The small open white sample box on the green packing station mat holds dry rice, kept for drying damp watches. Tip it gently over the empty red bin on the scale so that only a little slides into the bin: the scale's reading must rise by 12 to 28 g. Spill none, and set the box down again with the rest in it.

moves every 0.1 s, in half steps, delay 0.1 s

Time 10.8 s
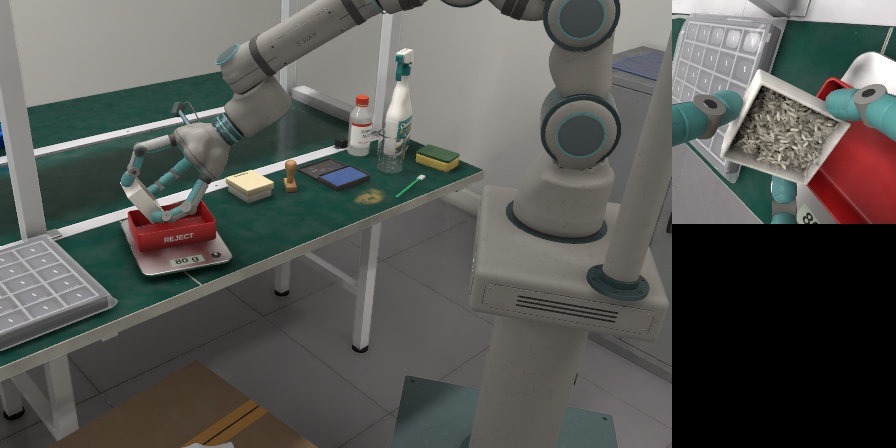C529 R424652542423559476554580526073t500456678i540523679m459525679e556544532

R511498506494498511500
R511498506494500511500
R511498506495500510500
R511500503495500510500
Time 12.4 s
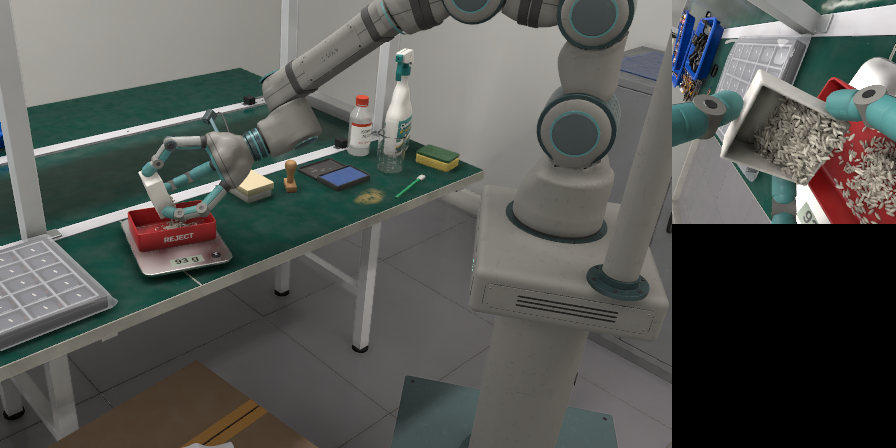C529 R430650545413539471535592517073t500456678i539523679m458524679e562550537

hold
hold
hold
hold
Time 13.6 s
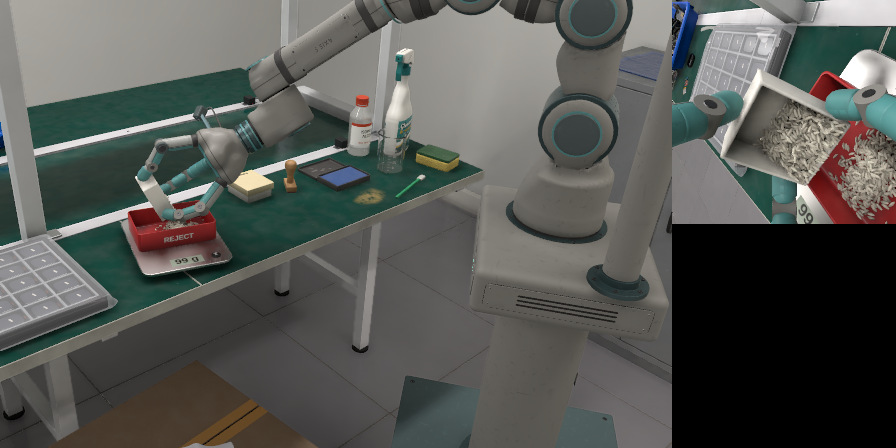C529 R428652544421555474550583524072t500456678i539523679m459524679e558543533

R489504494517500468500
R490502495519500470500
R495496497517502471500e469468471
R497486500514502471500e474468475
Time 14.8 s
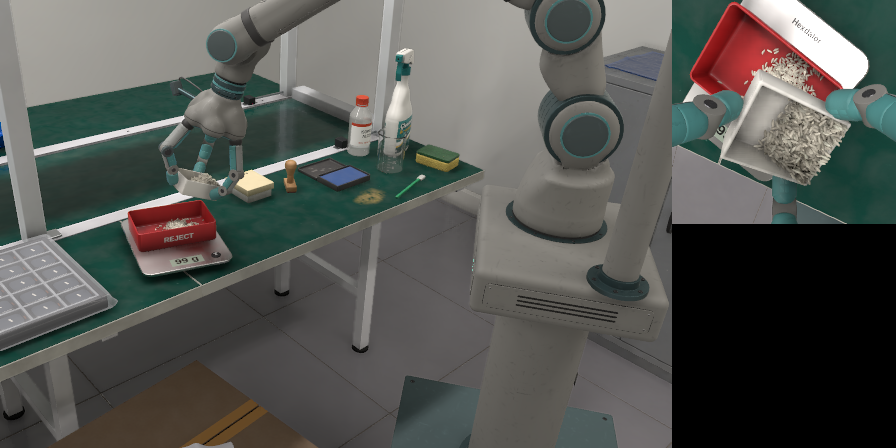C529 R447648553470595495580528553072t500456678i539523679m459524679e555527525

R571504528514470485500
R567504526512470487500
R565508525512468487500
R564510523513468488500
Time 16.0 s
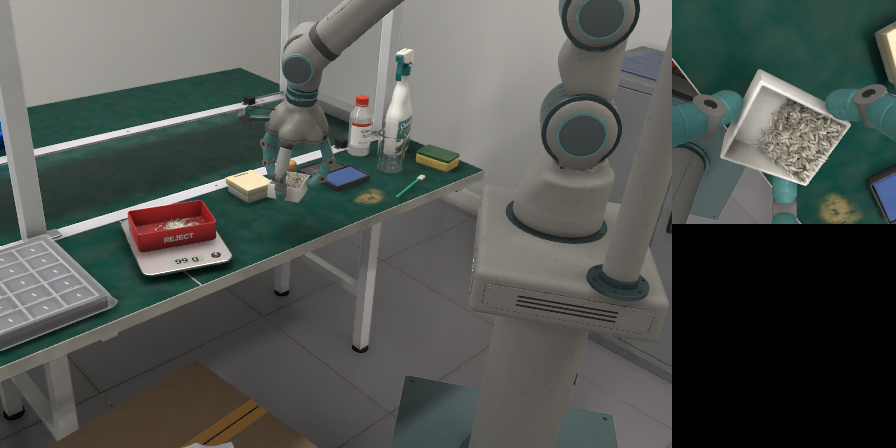C529 R490655569489599510524493597072t500456678i539523679m459524679e573519525

R551530521503466497500
R548538521501466499500
R540548518500472500500
R526554511500482500500
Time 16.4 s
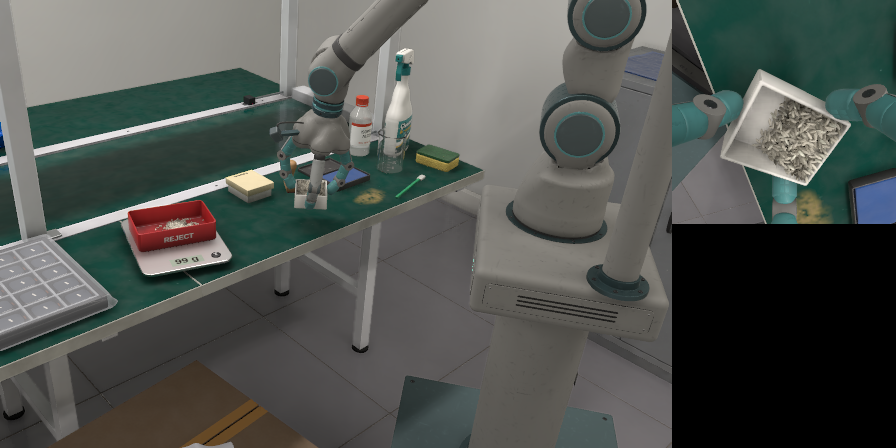C529 R501662573487599509497490599072t500456678i539523679m459524679e577518527

R512548505501490499500
R504534502
R501520501500500500500
R500510500
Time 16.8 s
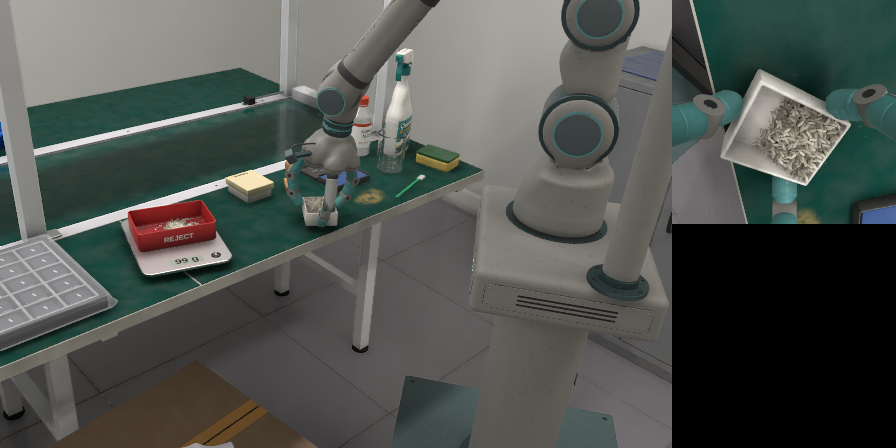C529 R505673575487599508488490599072t500456678i539523679m459524679e571522530

R499502501
hold
Ri487495496
hold
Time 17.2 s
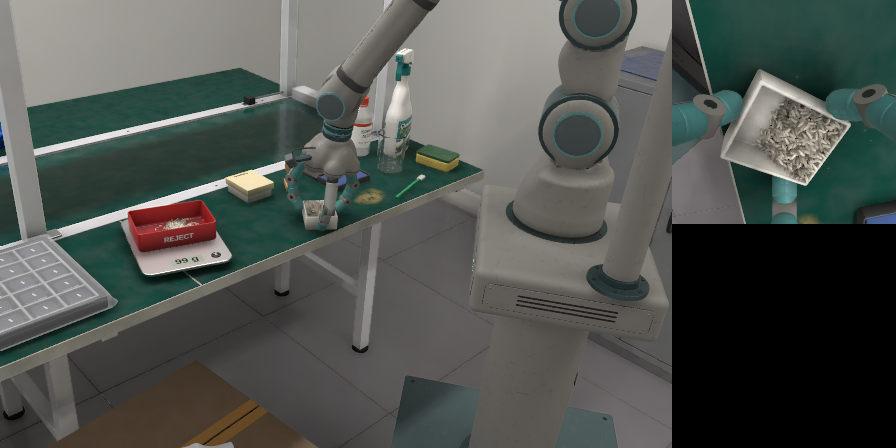C529 R505674575487599508488490599072t500456678i539523679m459524679e571522530

hold
Rt500507498i488495497
Rt500503499i494498499m507497498
Rt500499500i501500500m499500500
Rt500498500i502501500m498501500
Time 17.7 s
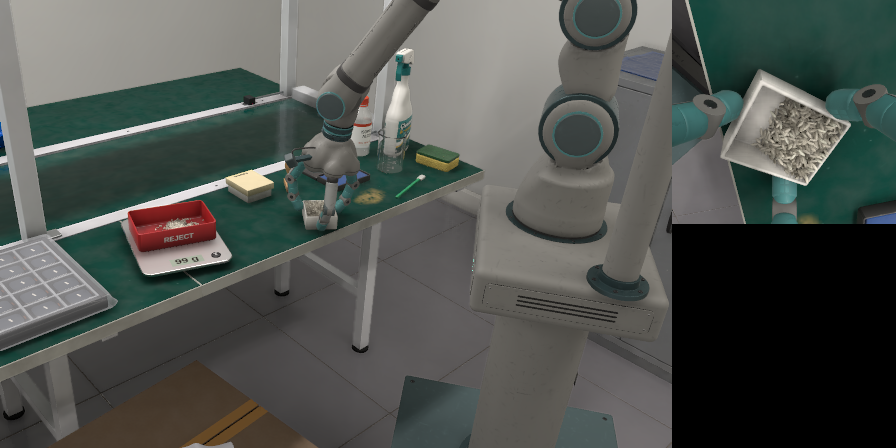C529 R505674575487599508488490599073t500455678i540523679m459524679e571522530

Rt500496500i503502500m497502500
Rt500490500i507505500m493504500
hold
Rm497501500
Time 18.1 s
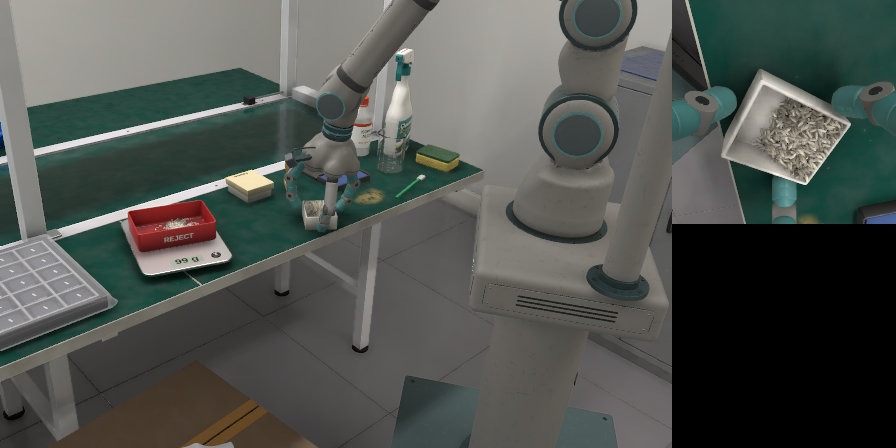C529 R505674575487599508488490599090t500446678i547527679m452528679e571522530

Ri502501499
hold
hold
R500490500t500492500i507503500m494504500
R500478500
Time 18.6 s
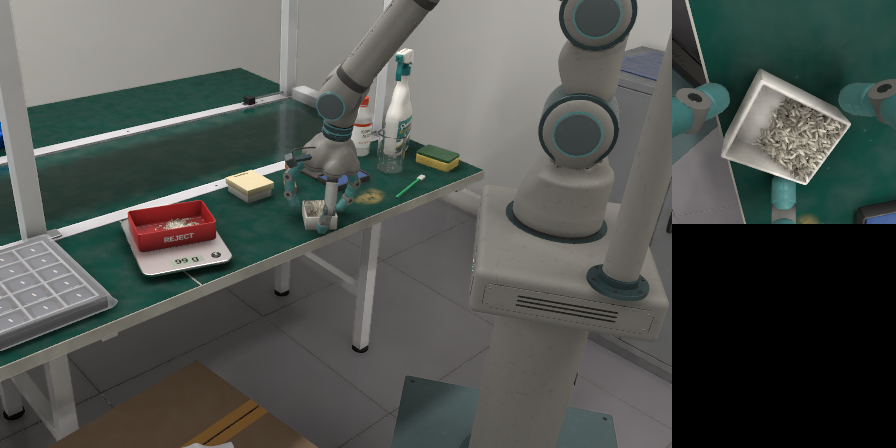C529 R505674575487599508488490599093t500444678i549529678m451528679e571522530

R500458500500500503500
R501442499501500504500
R506432497502500511500
R507430496505500520500
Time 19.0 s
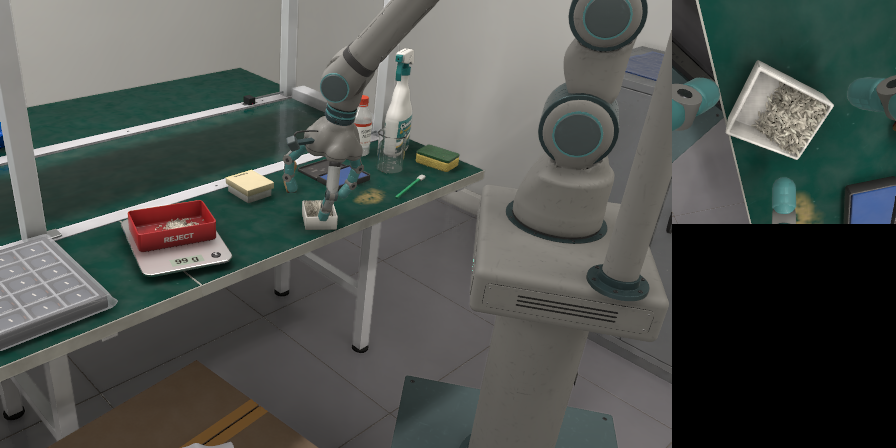C529 R505663575483598509488489599107t500436678i555531678m446532679e578518528

R510434496507500523500
R512442495507500526500
R515446492506498524500
R516450491505498517500
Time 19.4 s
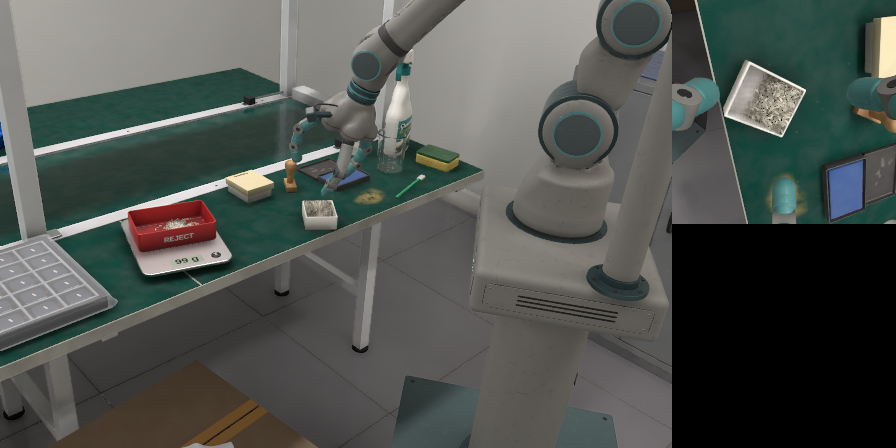C529 R507649574465593514491482598107t500436678i555531678m446532679e596513521

R515462492504500510500
R509476495
R504488496
R501496499
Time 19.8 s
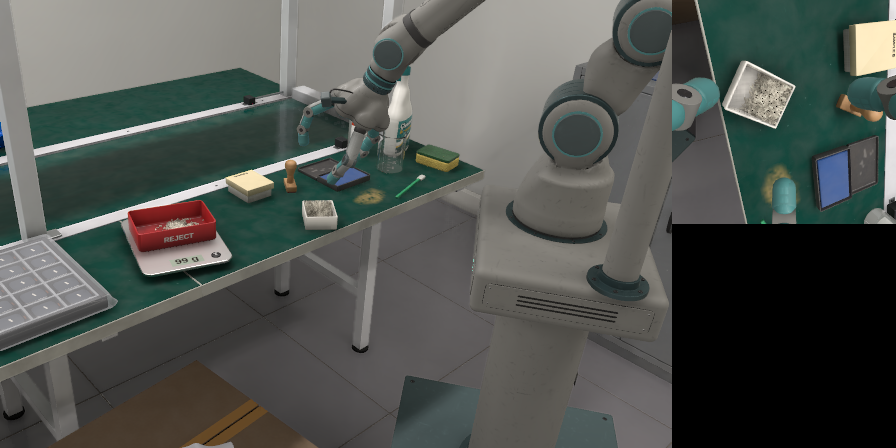C529 R509641572459590516492479597107t500436678i555531678m446532679e609511516

hold
hold
hold
hold
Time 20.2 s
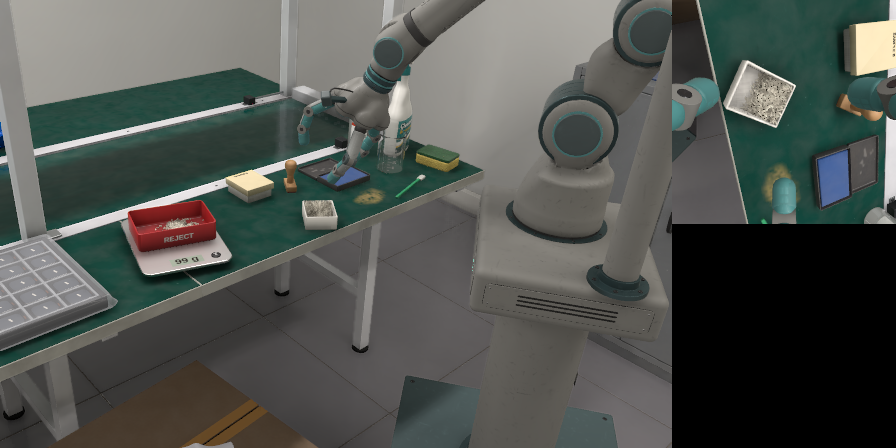C529 R509641572459590516492479597107t500436678i555531678m446532679e609511516

hold
hold
hold
hold
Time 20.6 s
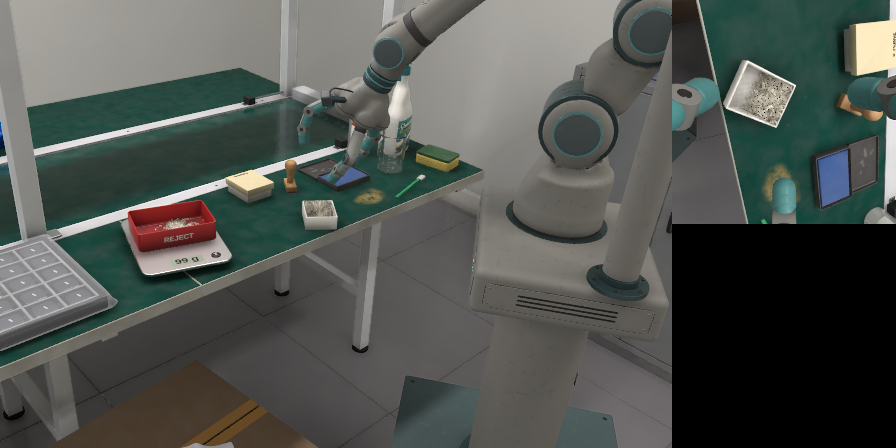C529 R509641572459590516492479597107t500436678i555531678m446532679e609511516

hold
hold
hold
hold
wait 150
done
